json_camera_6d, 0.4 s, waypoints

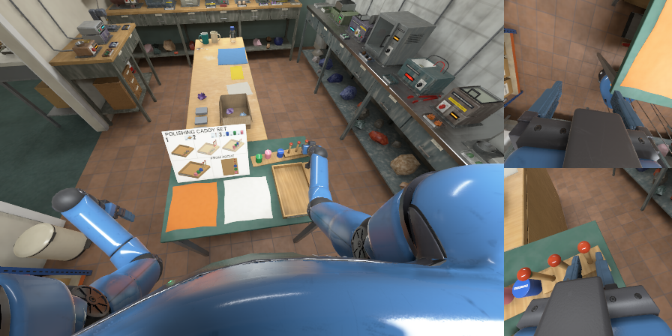R 329 -130 1019, 4 -30 95, 100 4 -2, 29. L -561 221 706, 0 54 84, 98 -17 11, 94. Base. Head -12 57. Camera 869, 0 -54 -84
{"right": {"position": [0.329, -0.130, 1.019], "rotation": [0.031, -0.954, -0.297, 0.999, 0.040, -0.024], "gripper": 0.029}, "left": {"position": [-0.561, 0.221, 0.706], "rotation": [-0.208, -0.821, 0.532, 0.978, -0.175, 0.113], "gripper": 0.094}, "base": [0.000, 0.000, 0.000], "head": [-0.210, 0.996]}

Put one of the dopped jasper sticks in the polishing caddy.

{"right": {"position": [0.330, -0.134, 1.052], "rotation": [0.032, -0.955, -0.296, 0.999, 0.041, -0.025], "gripper": 0.023}, "left": {"position": [-0.561, 0.221, 0.706], "rotation": [-0.208, -0.821, 0.532, 0.978, -0.175, 0.113], "gripper": 0.094}, "base": [0.000, 0.000, 0.000], "head": [-0.209, 0.996]}
